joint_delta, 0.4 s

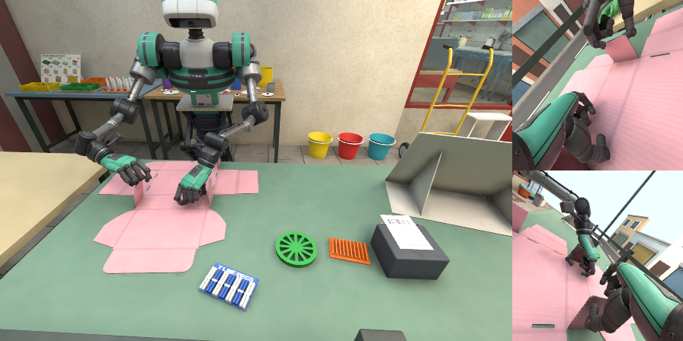R joints 46 19 -20 61 87 -67 -72, 622 -109 847, 17 43 -89, 33 83 46, 24, tips 18 20 106, 16 75 107, 6 44 74, -10 40 66, -21 39 60. L joints 46 12 -36 67 40 -55 -16, 631 44 781, 7 -4 -100, -77 63 -8, 26, tips 17 -19 106, 16 -75 107, 6 -43 74, -10 -40 66, -22 -39 60. Torso joints 250. Base. Camera 1253 249 1297, -85 2 -53, 2 100 1

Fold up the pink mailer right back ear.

R557465402454378517591504t498496502i500500500m500500500r500500500l500500500 L493498500486505518489502t502502502i500500500m500500500r500500499l500500500 B500500500
